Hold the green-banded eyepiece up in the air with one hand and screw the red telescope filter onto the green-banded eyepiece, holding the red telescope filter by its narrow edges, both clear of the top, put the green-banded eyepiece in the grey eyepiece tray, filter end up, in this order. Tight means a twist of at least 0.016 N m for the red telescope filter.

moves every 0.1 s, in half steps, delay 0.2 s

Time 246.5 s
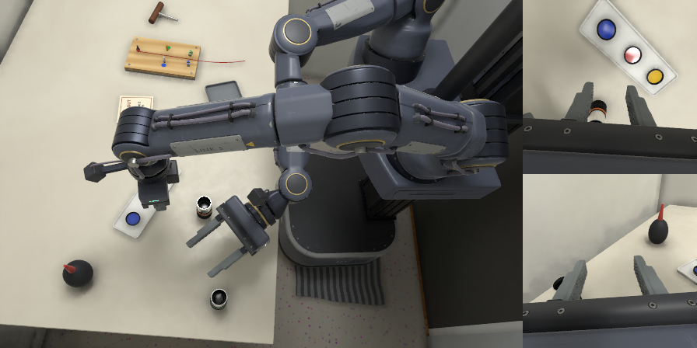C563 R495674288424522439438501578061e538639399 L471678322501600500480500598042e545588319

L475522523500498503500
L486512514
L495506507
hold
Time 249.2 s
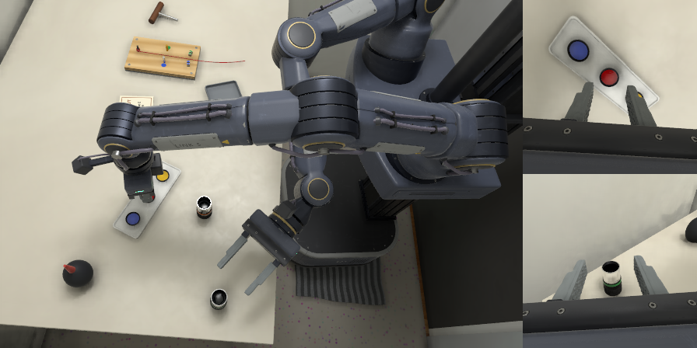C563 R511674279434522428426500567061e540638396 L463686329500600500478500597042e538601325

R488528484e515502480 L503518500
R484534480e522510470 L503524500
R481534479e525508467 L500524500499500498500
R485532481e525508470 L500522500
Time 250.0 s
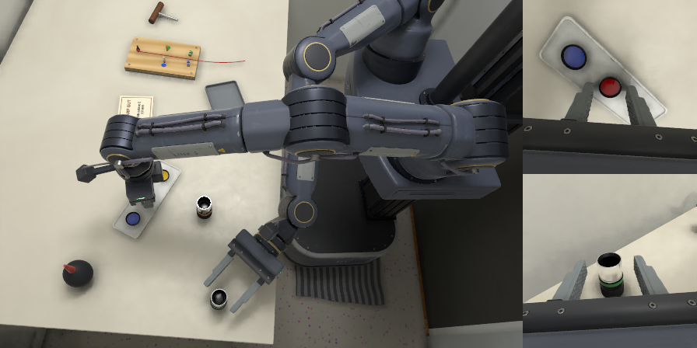C563 R505686272434522428426500567061e547640387 L463694328500600500477500597042e536606326

R497504500
L502500503
L502498503
R501496502498500501463 L502498503500500500484
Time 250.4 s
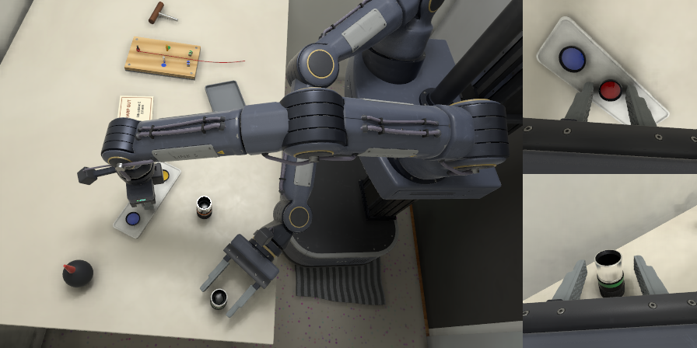C563 R503688271435522427425501567061e549643385 L463695328500600500477500597042e536608326

hold
hold
hold
hold
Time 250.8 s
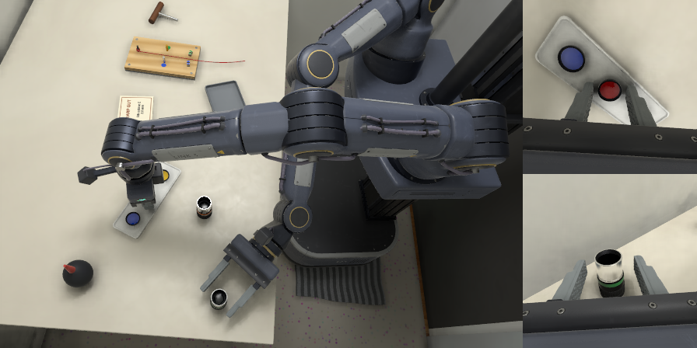C563 R503688271435521427425501567055e549643385 L463695328501600500478500597040e536608326

hold
hold
hold
R501474504
R502448509 L503494500
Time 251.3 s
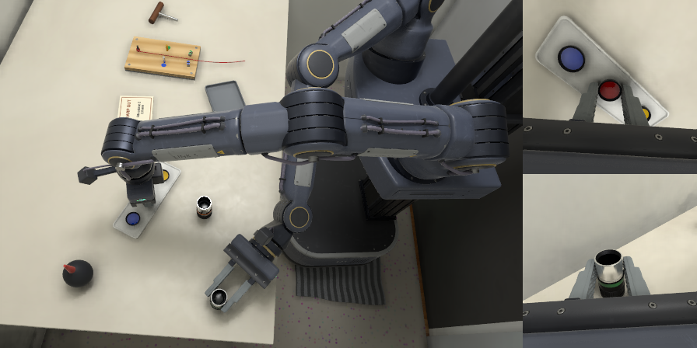C563 R503688271435521427425501567034e549643385 L463695328501600500478500597030e536608326

R503426530500496500500 L505474503500498500500
R506414553500490500500 L511450507500496500500
R505416575500486500500 L525426519500488500500
R507426586500484500500 L541410526500482500500
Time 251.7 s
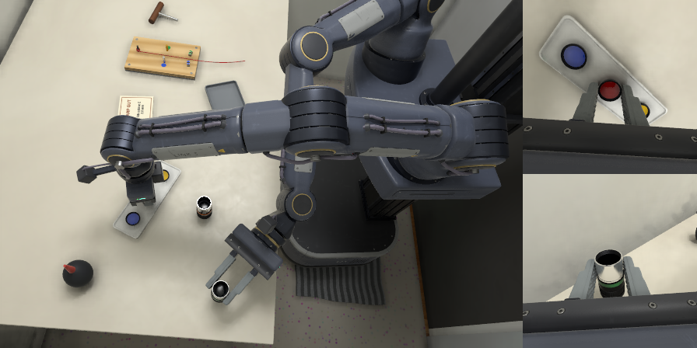C563 R504677275436522426424501565034e544636389 L463692328500600500476500597030e536606326

R508448598501484502500 L552402533500478500500
R509472605500482500500 L556402535500476500500
R508490611498480501500 L556404535499474498500
R509496615498478501500e477500635 L557406537499474498500
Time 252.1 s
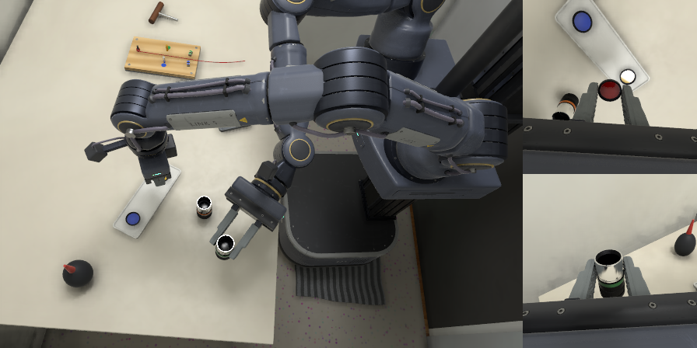C563 R505664293445522419417500556034e532623410 L471674334500600500464500593030e543588326

R511498614500478500500 L562416540502472499500
R511498614500480500500 L570428544502468499500e556434507
R510496609498480501500 L576456547499466498500e549440510
R509500612500480500500 L578484551499464498500
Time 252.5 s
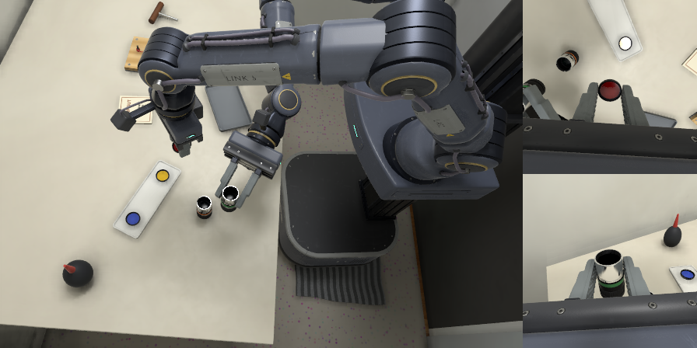C563 R507663317458522412410500543034e527622438 L484655342500600500445499584030e555571328

R508506611500480500500 L578498551500464500500
R509510602500480500500 L576500547500464500500
R510512584500484500500 L564510539502470499500
R506514572499488498500 L553522532502476499500
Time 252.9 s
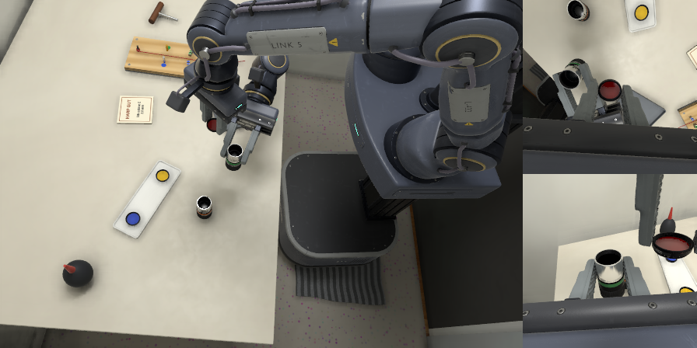C563 R509664340470522407405500531034e532627467 L500652352500600500425500567030e567559330

R505512552497490500500 L537526522500484500500
R504508538498492501500 L523524513500490500500
R503502520 L512514506
L506506501
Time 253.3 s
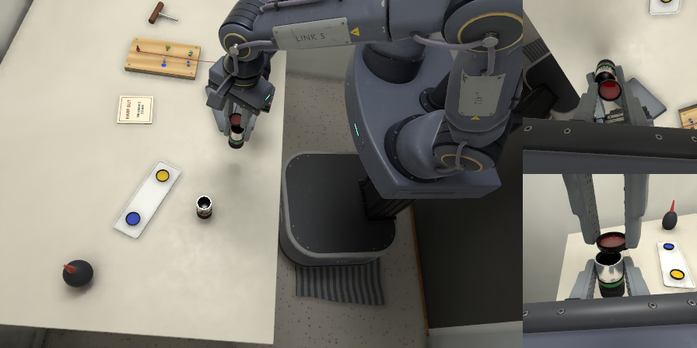C563 R510667354478521405402501522034e540637484 L510656358500600500416500554030e572556333

hold
hold
hold
hold
R500500497
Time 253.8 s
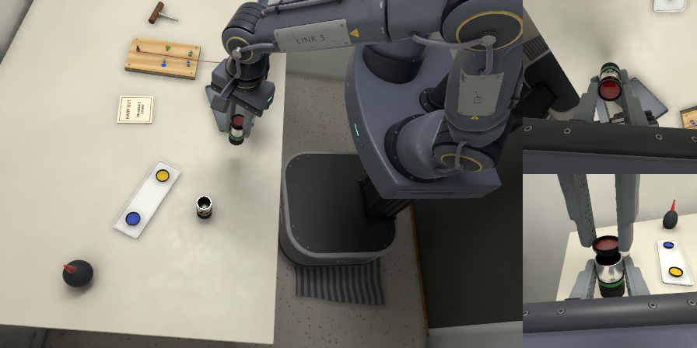C563 R510667356479521404402500521034e542639486 L511658359500600500415500553030e571556334

R502500496 L500498497
hold
L502500499
hold
hold
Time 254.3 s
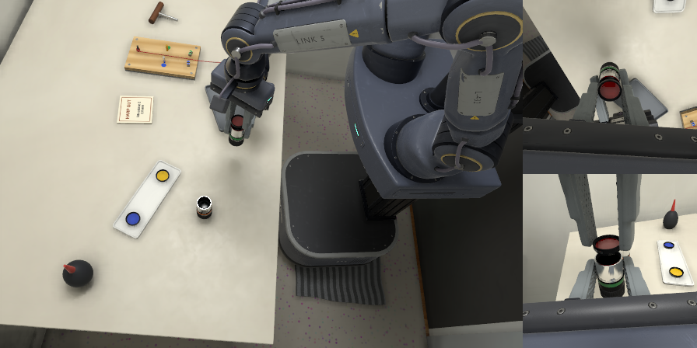C563 R510667356479521404402500521034e542639486 L511658358500600500415500553030e571556333

L503504500
L504508499
L504508499
L503506500
L503506500
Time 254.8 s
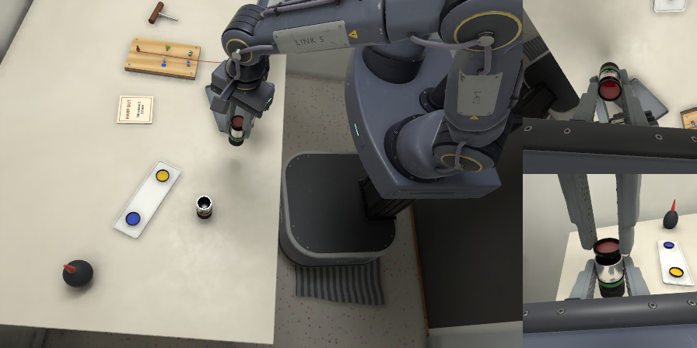C563 R510667356479521404402500521034e542639486 L511659358500600500415500553030e571556334

L502504499
L502502499
L503502500
L503502500
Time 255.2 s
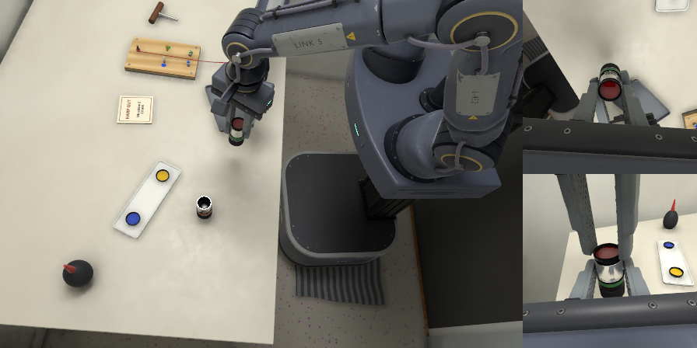C563 R510667356479521404402500521034e542639486 L511660358500600500415500553030e570556334

hold
L502502499
hold
R502496499500500500500
L503500500498500501500
hold
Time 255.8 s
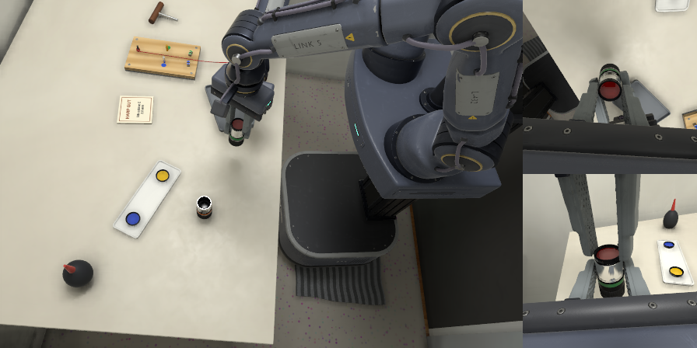C563 R510667356479521404402500521034e542639486 L511661358500600500415500553030e570557334

hold
L503502500500544500500
L503502500502588499500
L503502498502608499500
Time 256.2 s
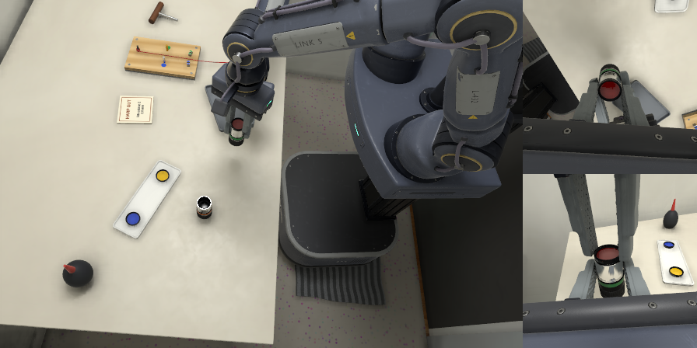C563 R510667356480521404402500521034e542639486 L511661358500600499415500553030e570556334

L503502498500612500500
L503502500499610498500
L503502500499608498500
L503502500499610498500
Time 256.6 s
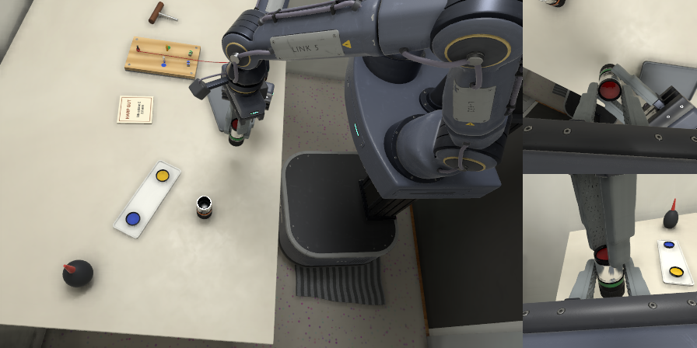C563 R510667355480521404402500521034e542638486 L511661358500600500471500596030e569558328

L504502499500610500500
L504502499500610500500
L503502500499610498500
L503502500499612498500
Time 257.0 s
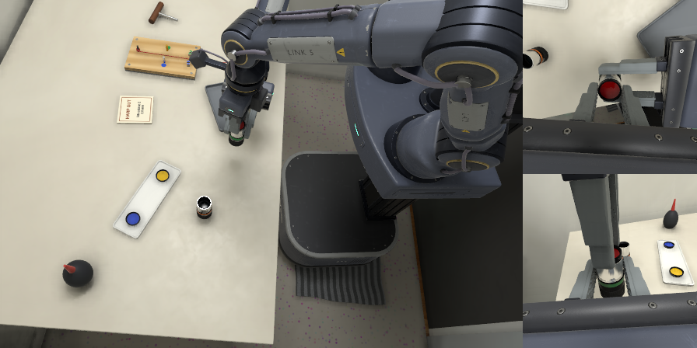C563 R510667355480521404402500521034e542639486 L511661358500600499549501587030e567560323

L502502499499612498500
L503502498499610498500
L502502499502610499500e488524469
L503502500502612499500
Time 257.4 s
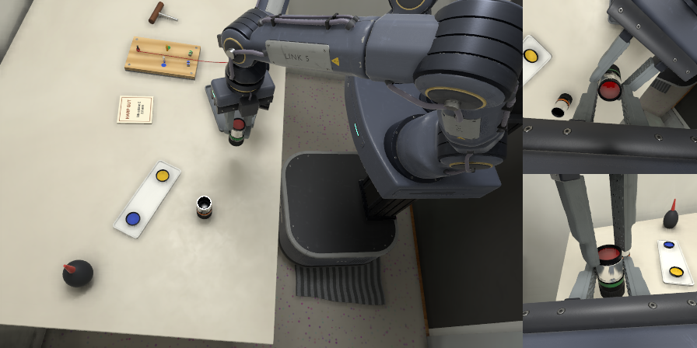C563 R510667355480521404402500521034e542639486 L511661358500600499597501525030e565563318

L503500500499610498500
L503500500499610498500
L503502500500612500500
L502502499500610500500
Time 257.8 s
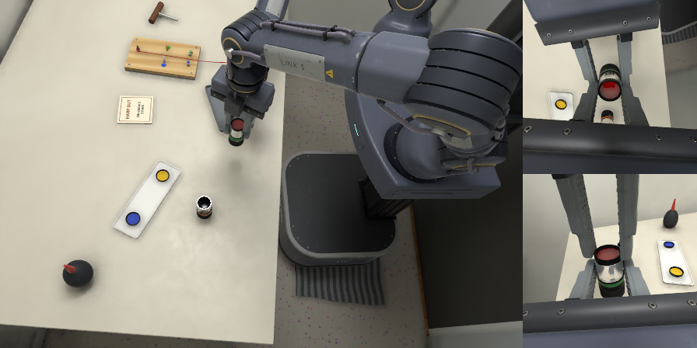C563 R510667355480521404402501521034e542639486 L511661358500600499585500448030e564567312

L502500499500612500500
L502500499499608498500
L503502500499608498500e486530476
L503502500500612500500
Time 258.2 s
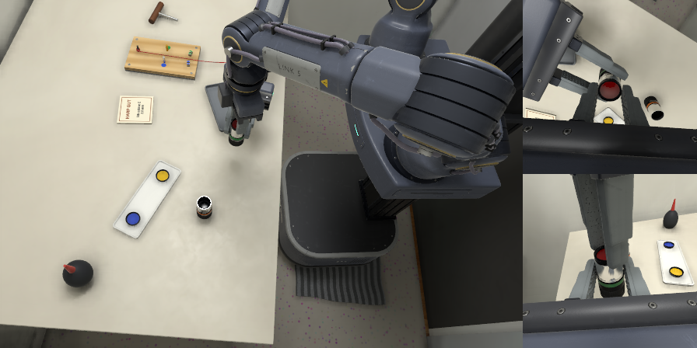C563 R510667355479521404402500521034e542639486 L511661358499600499520499402030e562571307

L502500499502604499510
L502500499500564500507
L503500500500524500500
hold
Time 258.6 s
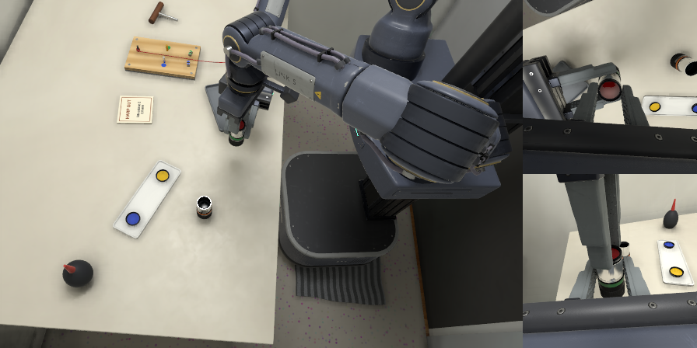C563 R510667355480521404402500521034e542639486 L511661358499600500446499416030e560576303

L501500502500494500500
L500500500500456500500
L503498500500414500500
L503496500501394502500
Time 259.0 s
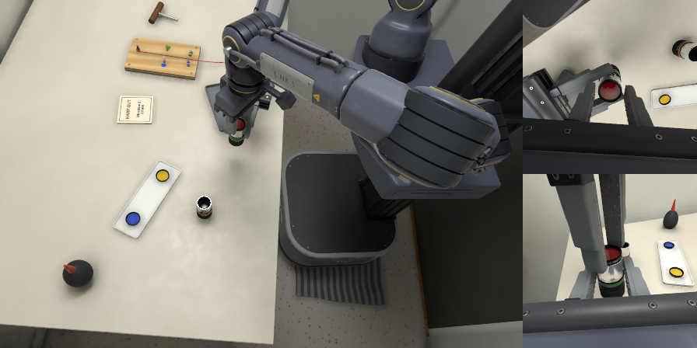C563 R510667355480521404402500521034e542639486 L511661358499600499438499421037e560577302

L503498500501390502500
L502500499500390500500
L502498499500392500500
L502498499498392501500e505484519
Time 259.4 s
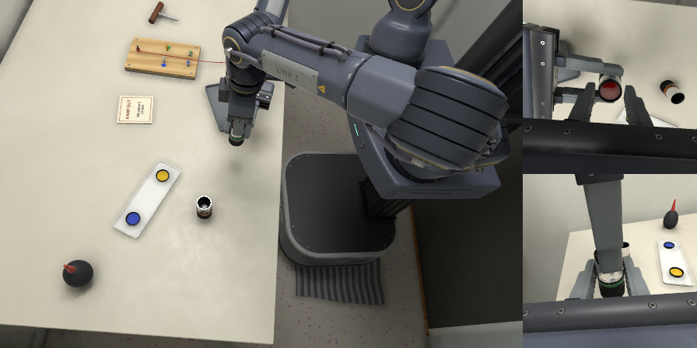C563 R510667355480521404402500521034e542639486 L511661358499600500503500400037e562572306

L503498500498390501500
L503498500501392502500
L502498499501390502500
L503498500500390500500
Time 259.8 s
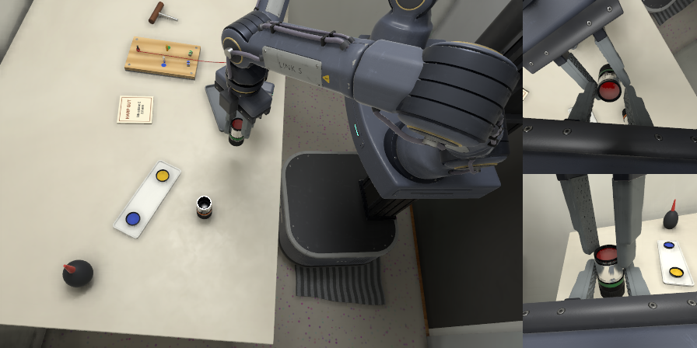C563 R510667355480521404402500521034e542639486 L511661358500600499574499433037e563568311

L501498502500390500500
L500498500500392500500
L502498499500392500500
L503500500500394500500
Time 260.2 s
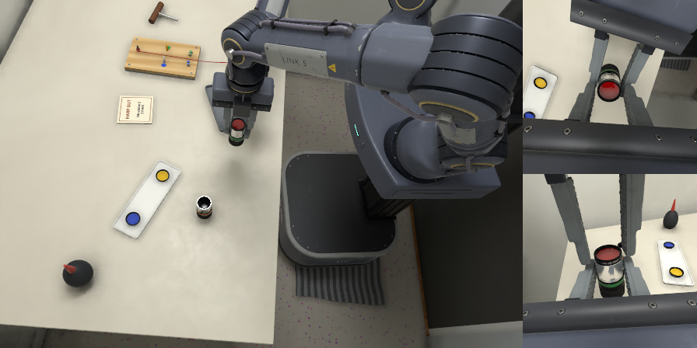C563 R510667355480521404402500521034e542639486 L511661358500600499598500518037e565564318

L503500500500392503500
L503498500500392503500
L503498500500392500500
L502498499500392500500
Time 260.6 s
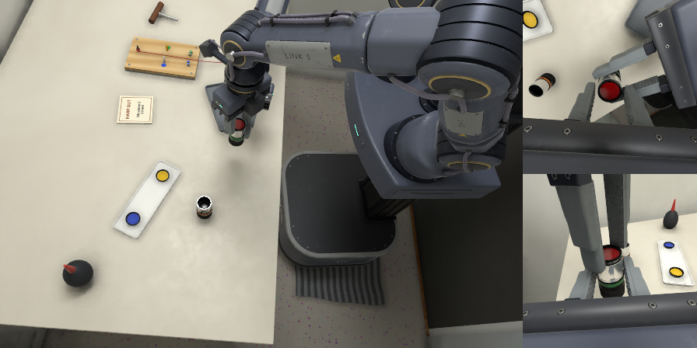C563 R510667355480521404402500521034e542639486 L511661358500600499564501577037e567561322

L502498499500390500500e503492520
L503498500501392502500
L502500499501390502500
L503500500501390502500
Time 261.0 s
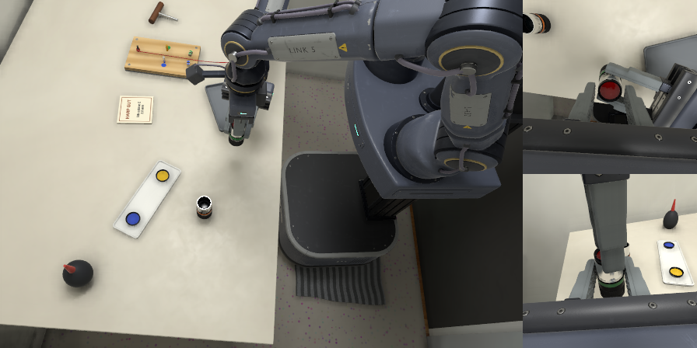C563 R510667355480521404402500521034e542639486 L511661358500600499479501598037e568558328

L503498500500392500500
L503498500500392500500
L502498499500392500500
L502498499498390501500
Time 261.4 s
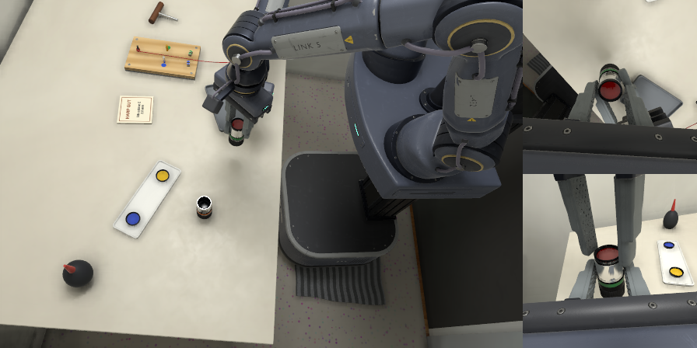C563 R510667355480521404402500521034e542639486 L511661358500600500421500561037e570557333

L502498499500392503500
L503500500501390502500
L503500500501390502500
L500498500500392500500
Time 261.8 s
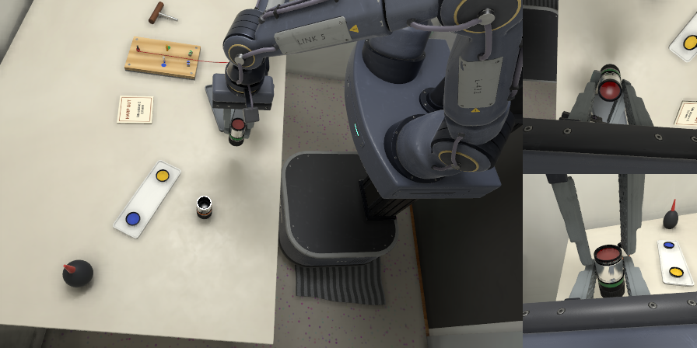C563 R510667355480521404402500521034e542639486 L511661358499600500403499475037e572555343

L502498499500400500500
L502498499498436501500e502502519
L503498500498476501500
hold
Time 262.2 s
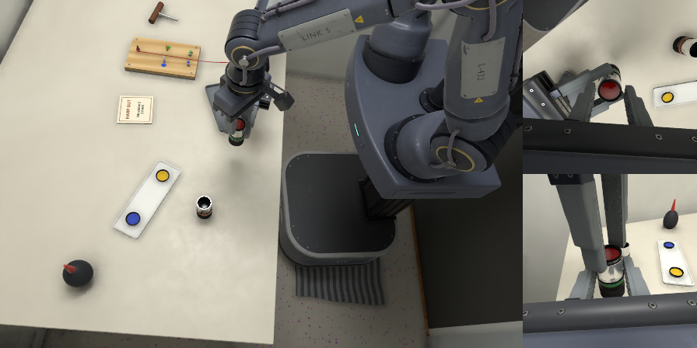C563 R510667356480521404402500521034e542639486 L511661358500600500441500419037e573555349

hold
hold
L502498499502502499491
hold
hold
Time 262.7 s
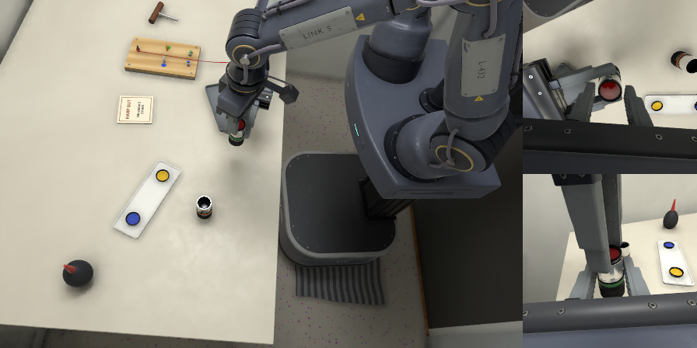C563 R510667356480521404402500521034e542639486 L511661358499600499450499414037e574555349

hold
L502498499500506500500
L502498499500542500500
L502498499500582500500
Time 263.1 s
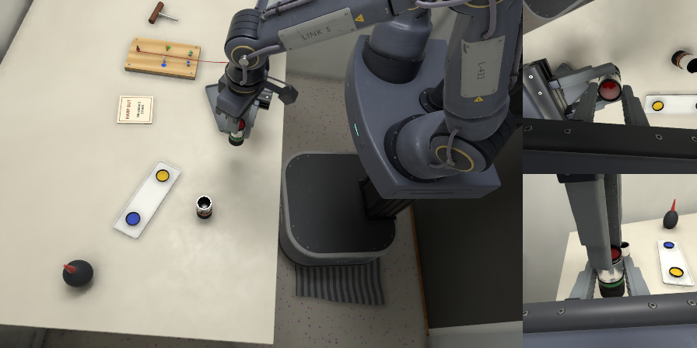C563 R510667356479521404402500521034e542639486 L511661358500600500449500414030e573555349

L502498499500600500500
L503498500500606500500
L503498500500606500500
L503498500499606498500
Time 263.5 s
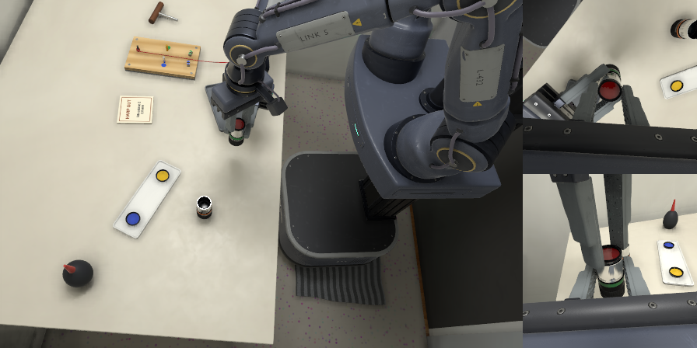C563 R510667356479521404402500521034e542639486 L511661358500600499414500449030e572555344

L502498499499602498500
L502500499502604499500
L502500499502604499500
L502498499499606498500
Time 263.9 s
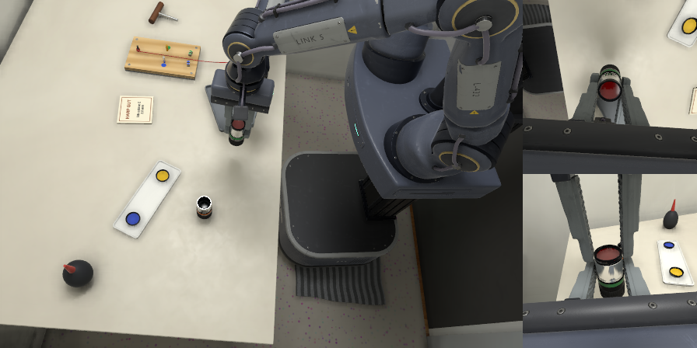C563 R510667356479521404402501521034e542639486 L511661358500600499403500524030e571556337

L503498500499604498500
L503498500499606498500
L502498499500604497500
L502498499500604497500
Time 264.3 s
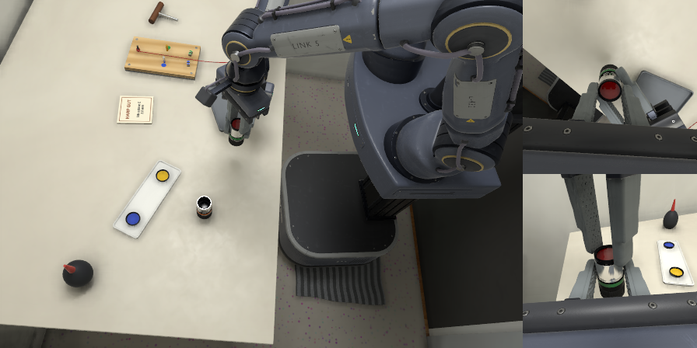C563 R510667356479521404402501521034e542639486 L511661358500600499448501585030e569558331

L502500499500604500500
L503500500500604500500
L503498500499604498500
L502498499499606498500
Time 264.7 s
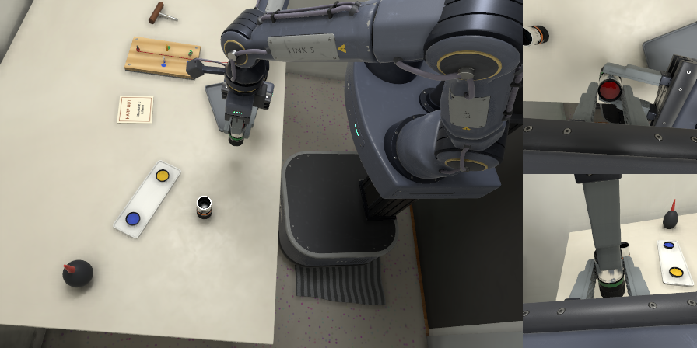C563 R510667355480521404402500521034e542639486 L511661358500600499522501597030e568560325

L502498499500604500500e488518469
L502498499500604500500
L502498499500604500500
L503498500499604498500
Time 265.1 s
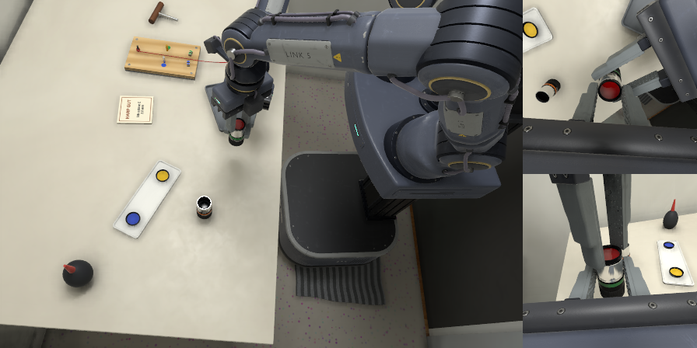C563 R510667355480521404402500521034e542639486 L511661358499600499589501545030e566563318

L503498500499606498500
L503498500500604500500
L502498499500604500500
L502498499499606498500
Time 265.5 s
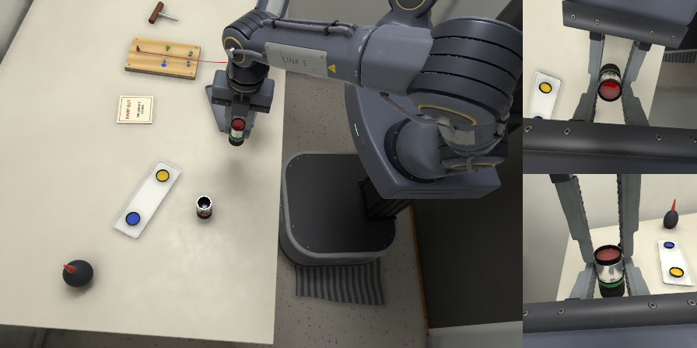C563 R510667355480521404402501521034e542639486 L511661358499600499598501479030e564566314

L500498500499606498500
L501498502499606498500
L503498500500606500500
L503498500502596499507
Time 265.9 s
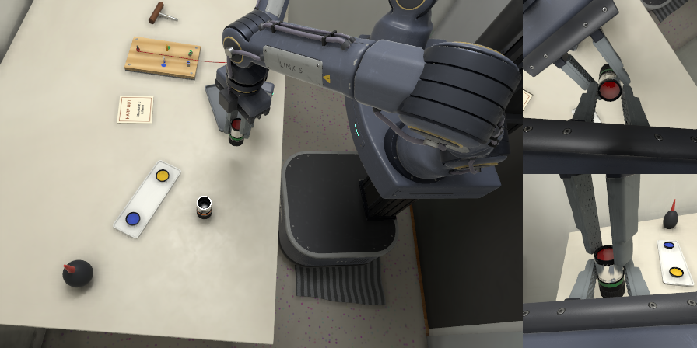C563 R510667355479521404402501521034e542639486 L511661358499600499555500417030e563569309

L503498500502562499500
L502498499500522500500
hold
L503498500
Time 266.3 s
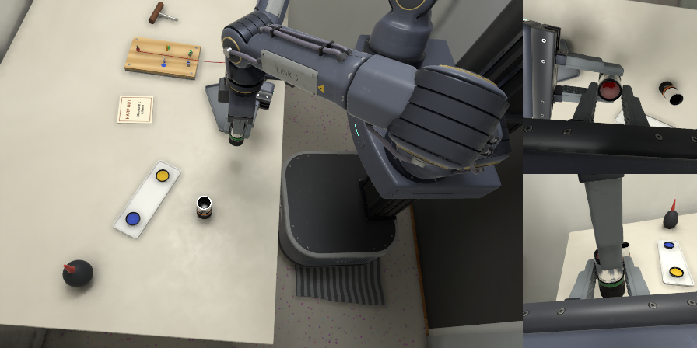C563 R510667355479521404402500521034e542639486 L511661358500600500493500400030e561573306

hold
L501500502500492500500
L500500500500456500500e498498504
L502498499500418500500
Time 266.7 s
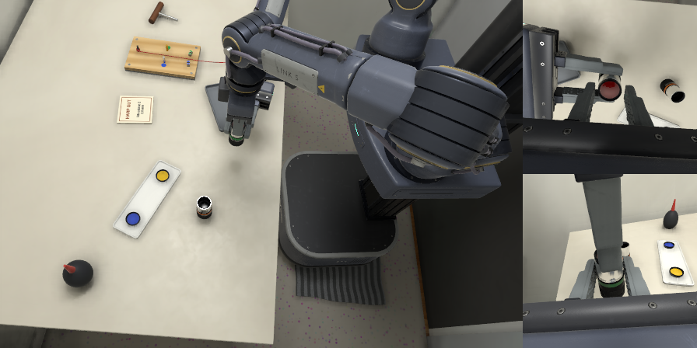C563 R510667355480521404402500521034e542639486 L511661358499600500492499400037e561573306

L503498500501398502500
L503498500501394502500
L503498500500394500500
L502498499498394501500
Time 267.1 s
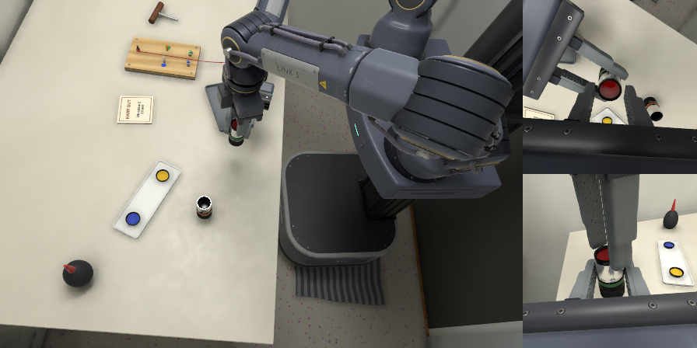C563 R510667355480521404402500521034e542639486 L511661358499600500541500409037e562570308

L502498499500396503500
L503500500501394502500
L503498500501394502500
L501498502500394500500
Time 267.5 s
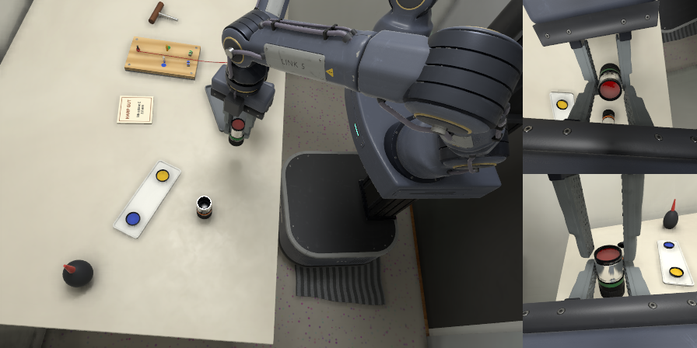C563 R510667355480521404402500521034e542639486 L511661358499600499593501464037e564566313

L503498500500396500500
L502500499500396500500e503492520
L502498499501394502500
L502498499500394503500
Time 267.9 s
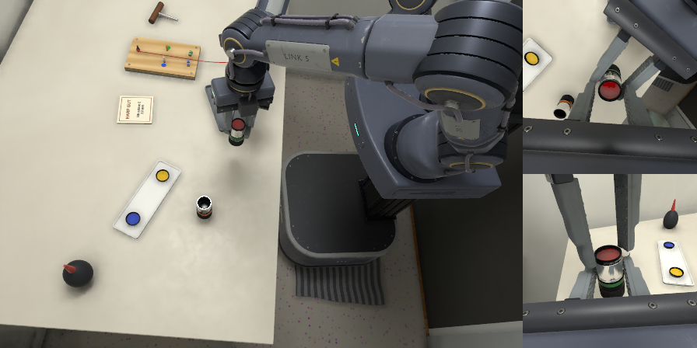C563 R510667355480521404402500521034e542639486 L511661358500600499591501540037e566562319

L503498500498392501500
L503498500500396500500
L503500500501396502500
L503498500501392502500
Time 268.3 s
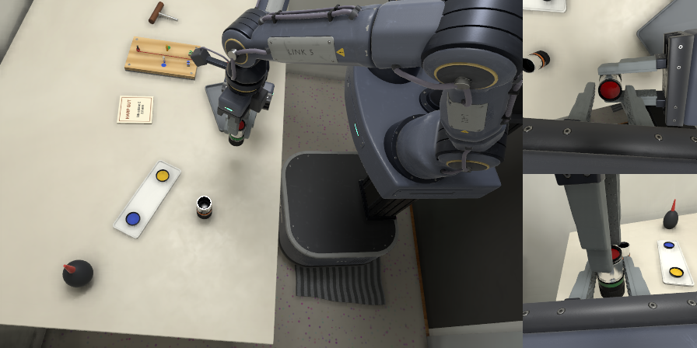C563 R510667355480521404402500521034e542639486 L511661358500600498535502594037e567560324

L503498500501396502500
L502498499501394502500
L503500500500394500500
L503500500500396500500e503496523
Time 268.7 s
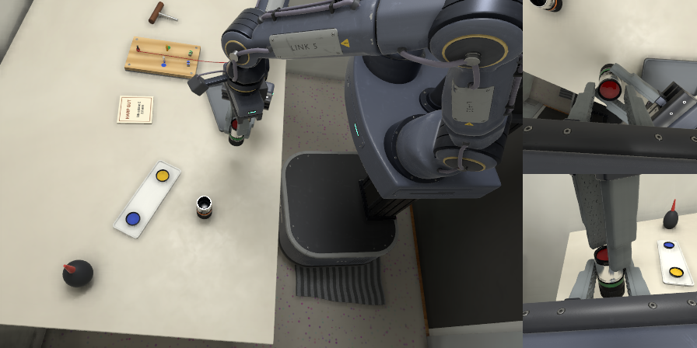C563 R510667355480521404402500521034e542639486 L511661358500600499451501587037e569557331

L503498500500394503500
L502498499500392503500
L502498499501394502500
L502500499501396502500
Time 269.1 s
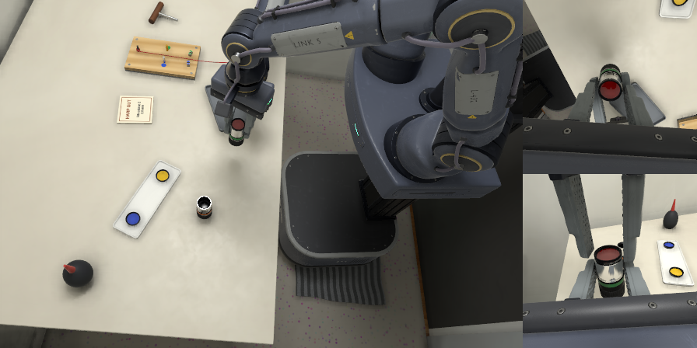C563 R510667355480521404402500521034e542639486 L511661358500600499407501537037e570556336

L503500500500392500500
L501498502500394500500
L500498500501394502500
L502498499500400503500
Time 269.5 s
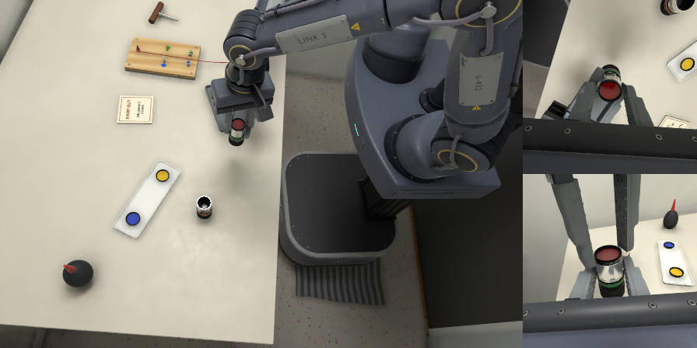C563 R510667355480521404402500521034e542639486 L511661358500600500408500460037e572555343

L504498499498438501500
L503498500500478500500
hold
hold
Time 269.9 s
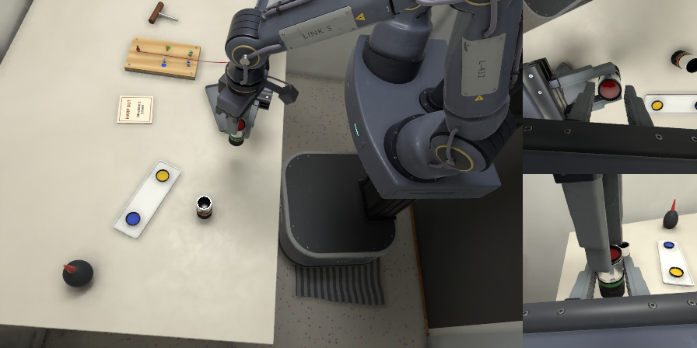C563 R510667356480521404402500521034e542639486 L511661358500600499452499413037e574555350

L502500499500502500490
hold
hold
L503498500
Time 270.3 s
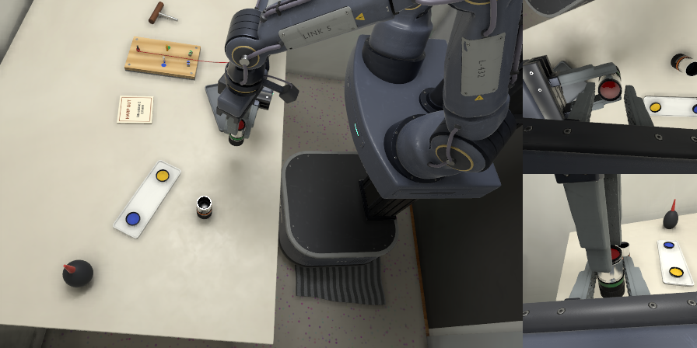C563 R510667356480521404402500521034e542639486 L511661358500600500453500412037e573555350

hold
hold
L502498499500506500500
L502498499500542500500
